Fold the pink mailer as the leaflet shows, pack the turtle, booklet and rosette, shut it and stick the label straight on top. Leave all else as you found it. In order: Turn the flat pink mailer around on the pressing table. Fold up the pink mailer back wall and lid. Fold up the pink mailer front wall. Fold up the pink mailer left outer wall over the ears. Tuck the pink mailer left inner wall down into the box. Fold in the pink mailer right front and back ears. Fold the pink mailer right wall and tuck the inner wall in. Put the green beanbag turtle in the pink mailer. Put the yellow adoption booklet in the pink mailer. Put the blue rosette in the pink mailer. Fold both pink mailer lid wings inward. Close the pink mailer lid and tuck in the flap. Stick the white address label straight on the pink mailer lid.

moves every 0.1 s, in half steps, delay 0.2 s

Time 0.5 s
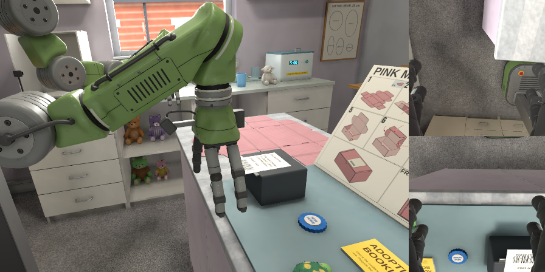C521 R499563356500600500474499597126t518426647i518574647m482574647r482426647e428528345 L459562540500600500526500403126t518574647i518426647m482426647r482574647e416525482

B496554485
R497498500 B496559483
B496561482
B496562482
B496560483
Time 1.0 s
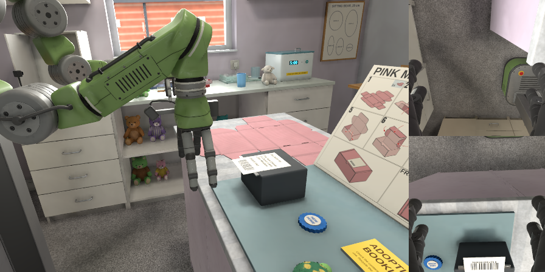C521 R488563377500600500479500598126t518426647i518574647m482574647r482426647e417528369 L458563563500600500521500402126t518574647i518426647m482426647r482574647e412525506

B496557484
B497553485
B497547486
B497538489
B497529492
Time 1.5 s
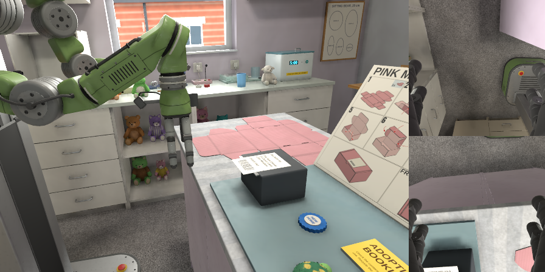C521 R479562398500600500485500599126t518426647i518574647m482574647r482426647e407528394 L459563586500600500515500401126t518574647i518426647m482426647r482574647e410525531

B498519495
hold
hold
hold
hold
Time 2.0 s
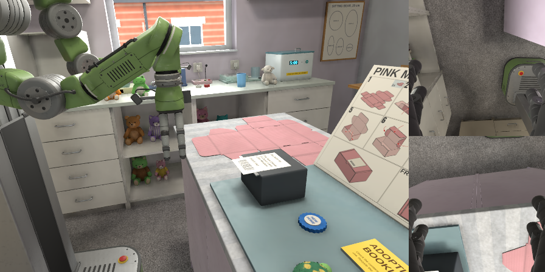C521 R476562404500600500487500599126t518426647i518574647m482574647r482426647e404528401 L460563593500600499514499401126t518574647i518426647m482426647r482574647e410525539

hold
hold
hold
hold
hold
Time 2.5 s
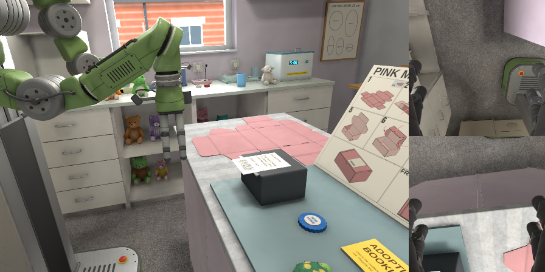C521 R476563404500600500486500599126t518426647i518574647m482574647r482426647e404528401 L460563592500600500514500401126t518574647i518426647m482426647r482574647e410525539

hold
R500508450482494499500t500505500i500495500m500495500r500505500 L487498500513524510500t500495500i500505500m500505500r500495500
R500516404462490499500t500510500i500490500m500490500r500510500 L477498503526548518500t500489500i500511500m500511500r500489500
R500516374450486500500t500511500i500489500m500489500r500511500 L472494503532562526500t500488500i500512500m500512500r500488500
R501510366444482502500t500510500i500489500m500489500r500511500 L472486506534566532500t500490500i500511500m500511500r500489500
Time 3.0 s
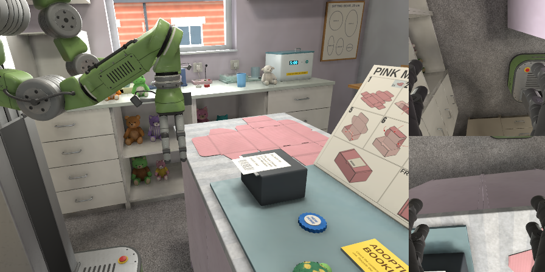C521 R476564395500599488483512598121t518431647i518568647m482568647r482432647e403528401 L457563593495599509497509400121t518569647i518431647m482431647r482569647e409526536

R502498360439478506500t500507500i500489500m500489500r500511500 L472476509536572541500t500493500i500511500m500511500r500489500
R502488360434476510500t500506500i500489500m500489500r500511500 L473466511535574546500t500495500i500511500m500511500r500489500
R503472362430474513500t500505500i500489500m500489500r500511500 L476452511534576555500t500495500i500511500m500511500r500489500
R503458369428472517500t500506500i500489500m500489500r500511500 L478440511536576561500t500494500i500511500m500511500r500489500
R508442378427470523500t500507500i500496500m500496500r500504500 L482422509536576571500t500493500i500504500m500504500r500496500
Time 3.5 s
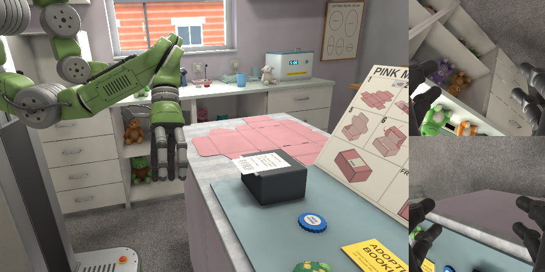C521 R476563359500580440463556574092t518444647i518552647m482552647r482448647e402533400 L450556597479586547434523429091t518556647i518449647m482449647r482551647e406529524

R513430392425466527500t500508500i500496500m500496500r500504500 L486408505537572578500t500492500i500504500m500504500r500496500
R522418410421464532500t500509500i500497500m500497500r500503500 L494392499537570585500t500491500i500503500m500503500r500497500
R531412431422462537500t500501500i500493500m500493500r500507500 L501382492540566592500t500496500i500513499m500513499r500487499
R544410456423460541500t500511499i500476496m500476496r500524496 L509370483541558600500t500502500i500502500m500502500r500498500
R550416477426462541500t500501500i500499500m500499500r500501500 L514372479542548598500t500498500
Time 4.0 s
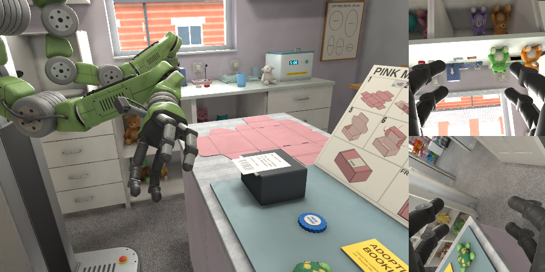C521 R481543333510530405431571515073t518455647i518544647m482544647r482456647e399538399 L448530599476546586404476486071t518545647i518458647m482458647r482542647e399531512

R534446492451474528500t500503500i500499500m500499500r500501500e492512499 L511414484530528565500e479492479
R514478499478488511500t500498500i500512501m500512501r500488501 L504466492513510527500
R501494502494496502500
hold
hold
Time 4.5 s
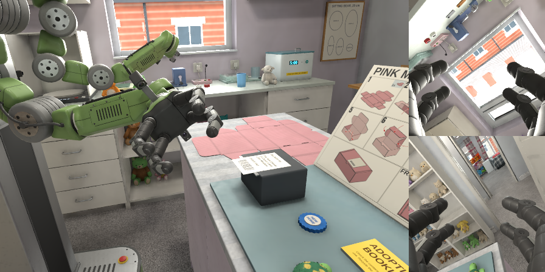C521 R489531329524500403419555480066t518458647i518539647m482539647r482461647e397540399 L451512596482517597424435497070t518543647i518457647m482457647r482543647e395529508

hold
R496498498 L496498501
hold
L496498501
hold
hold
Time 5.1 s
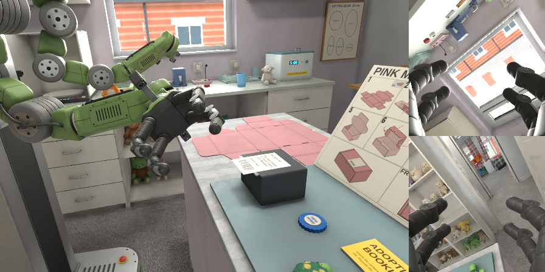C521 R488531329525499403419554479069t518458647i518543646m482543646r482457646e397540399 L451512596482516597424436497070t518543647i518457647m482457647r482543647e395530508

hold
R512504519494490505500 L510486497506512528500
R526508538486478511500 L524474495511522557500e488512491
R538514556478470514500e474502505 L537470492518528577500e488520491
R542518568477466515500e475500504 L548472491521530584500e486516491
R547524582473462518500e475502504 L562476485526532591500e482506489
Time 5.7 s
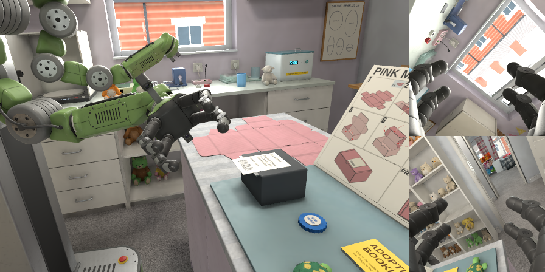C521 R494532336537493407419547465069t518458647i518543646m482543646r482457646e394541400 L455508595491505599448414500070t518543647i518457647m482457647r482543647e394532507

R549528591473458521500 L570484479530532593500
R550530598470454523500 L577486469537530595500
R549530604468452524500 L582488460543530596500
R545532609464452525500 L585490450552530594500
R543528613458450527500 L585494443558530592500
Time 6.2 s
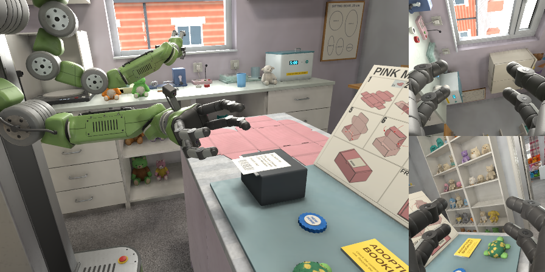C521 R508539360569483430432519429069t518457647i518543646m482543646r482457646e388543401 L475502589524481595525406475070t518543647i518457647m482457647r482543647e389533504

R539530614452450529500 L582502433564526587500
R536526613447450530500 L577504426569524583500
R534522607439452529500 L572510423572522578500
R530518603432454527500 L566514422577520575500
R528516592424456525500 L560520424582518571500
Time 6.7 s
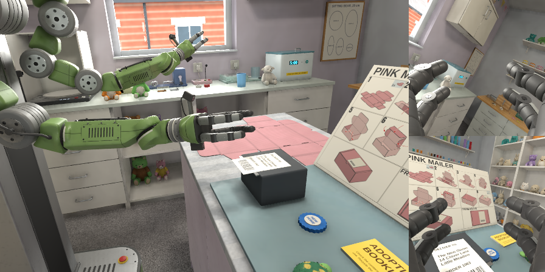C521 R520546390595484472468469410070t518457647i518543646m482543646r482457646e384544400 L497502571563466570565473428070t518543647i518457647m482457647r482543647e384533503

R523514580418458525500 L554526429585514566500
R520514565413462524500 L547532436586508563500
R516512553409466522500 L542540446586504563500
R512508542407466516500 L537542456589502563500
R505508536407464513500 L535546466589500563500
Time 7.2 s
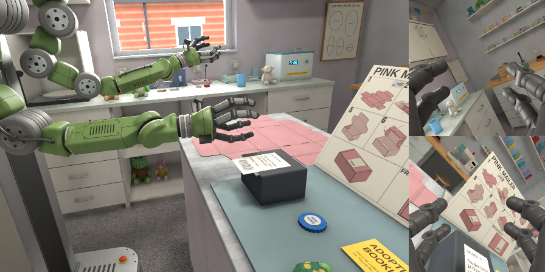C521 R526552411599502512508413451070t518457647i518543646m482543646r482457646e387550401 L511510553588471538547563438070t518543647i518457647m482457647r482543647e384537503

R499508536408462512500 L534548472589500560500
R495510536412462510500e520498500 L535554471589502560500e523504507
R489512538417460510500 L539560468590508562500
R484514542423460511500 L540564467589514563500
R480514546430460511500 L539568462587522562500
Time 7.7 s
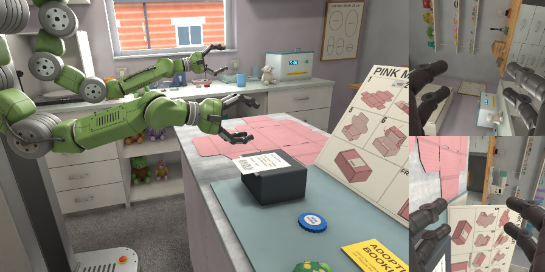C521 R526555420592527529520405525070t518457647i518543646m482543646r482457646e392551401 L520523545597494524506600501070t518543647i518457647m482457647r482543647e387541504

R476516548434462510500 L537572456586530563500
R470516550440464510500 L532576450583536563500
R466516551446466511500 L526574448582542561500
R465514549451468512500 L516572445576550557500
R465510549456472511500 L508564444572554555500
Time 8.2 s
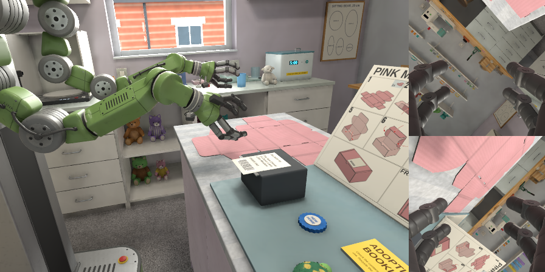C521 R520560433575557533508443581070t518457647i518543646m482543646r482457646e399547402 L530545532592537510470554579070t518543647i518457647m482457647r482543647e399538506

R464508545460474510500 L500558444564556551500
R464506542463476508500 L496550448559558548500
R467506535466480508500 L488542454553558543500
R469502529472484506500 L486532463545552536500
R481498517482490503500 L489518476527534522500
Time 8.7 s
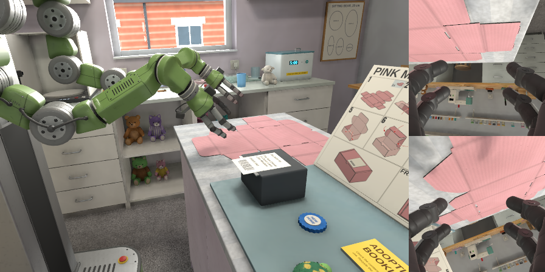C521 R512563444564572526493472596070t518457647i518543646m482543646r482457646e402545405 L530559520574568501502497600070t518543647i518457647m482457647r482543647e409534506

hold
R497498500
hold
hold
hold
R500512500 L500512500
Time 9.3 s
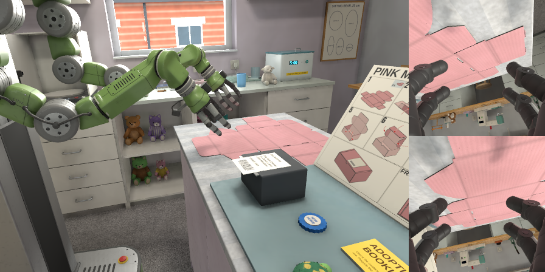C521 R508563447561576521488482598070t518457647i518543646m482543646r482457646e403544407 L528563516564577499523482596070t518543647i518457647m482457647r482543647e413531505

R501528502 L500528500
R501552502 L501550502
R501566502 L501564502
R501568502 L500568503
R501558502 L498558501
R498542501 L498542501
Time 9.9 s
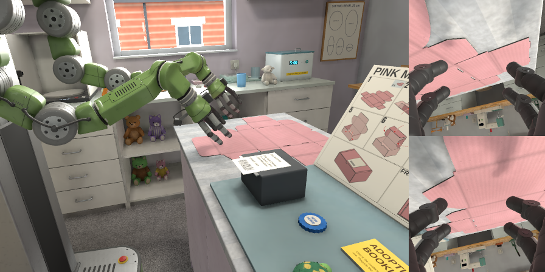C521 R509573447561577521488482598070t518457647i518543646m482543646r482457646e402546407 L529573516564577499522483596070t518543647i518457647m482457647r482543647e413534505

R496528498 L497528500
R496512498 L497512500
hold
R499504498t500499500
hold
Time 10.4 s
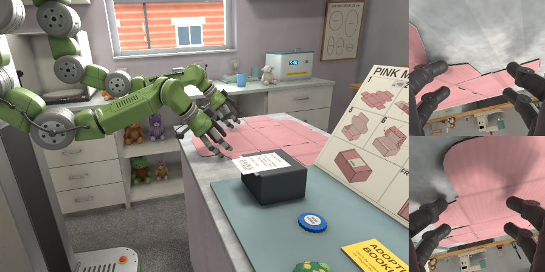C521 R509583447561576521488482598069t518458647i518543646m482543646r482457646e400548406 L529582516565576499522483596069t518543647i518458647m482457647r482543647e413537505

R500504500 L500502497i500499500
R502502506t501498500 L505500486
R503502510 L509498476
R505502514 L512498473i500498500
R506502511 L510498477
R506502505 L496498485i500498500
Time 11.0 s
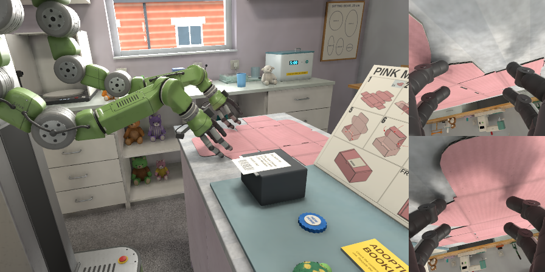C521 R510583448561576521488483598071t518456646i518543646m482543646r482457646e402548407 L530583513564577499522483596069t518543647i518458647m482457647r482543647e414536504

R506502498t500501501 L480498493
R508502491 L466500495500502500500
R512502486t500500501 L460502493
R519502478 L455504484
R524502472 L453504475501504502500i500496501
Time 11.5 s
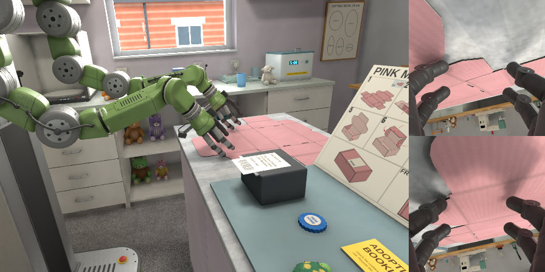C521 R512583449561577521488483598069t518458647i518543646m482543646r482457646e403548407 L528582511565576499522483596068t518543647i518459646m482457647r482543647e411537503

R531502469 L451504469
R537502466t500497500 L449504463501504502500
R543504467 L449504456i500495500
R550506470t499496500 L452506451500504500500
R556508475 L454506447500504500500
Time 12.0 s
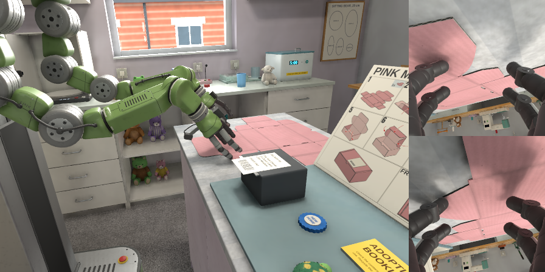C521 R518582441561577520489483598068t519459646i518543646m482543646r482457646e409547407 L515582504564576497525482595068t518543647i518458647m482457647r482543647e397541500

R554506479 L456506443500504503500
R555504483 L460504438500504503500
R554500489 L463504435500504500500i500491501
R556500495 L469504436500506500500
R556500505t501498501 L475504438i500490501
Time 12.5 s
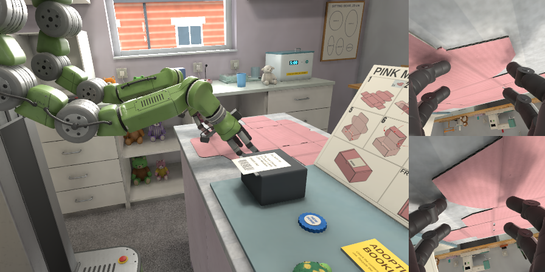C521 R532583436561577521488483598070t518457646i518543646m482543646r482457646e420544408 L504582490564577495527483595066t518543647i518460646m482457647r482543647e387542497

R555500513 L482504441501504502500i500491500
R552502518502500496500 L486504443500504500500i500490500
R549502525 L492504446500504500500
R546502530t500501500 L494504449500504500500
R542502536 L499506453501504502500i500492500
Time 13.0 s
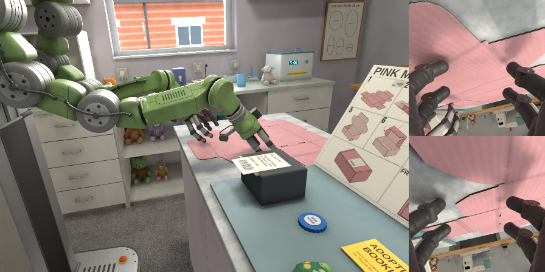C521 R546582438562576521488482598072t519455647i518543646m482543646r482457646e433538410 L500582476564576493531483594069t518543647i518457647m482457647r482543647e384542496

R538502536 L503506458501504502500
R534502537503498498500 L505506461500504500500
R529502538t500501500 L505506464500504500500i500493500
R523502540503500498500t500505500 L507506467
R520502543503500498500t501509500 L509504473500502500500i500494500
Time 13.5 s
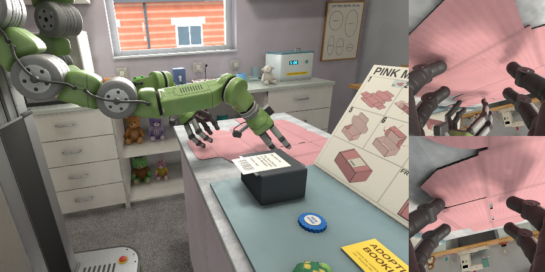C521 R557582446562575521487482598076t518451647i518543646m482543646r482457646e444531415 L500582465564576491533483593071t518543647i518456646m482457647r482543647e387542493

R517502542t501514501 L509504478500502500500
R513502540t501520501 L508504484
R506504531t500525501
R503508520t500525500 Li500496501
Rt500513499 L501506502
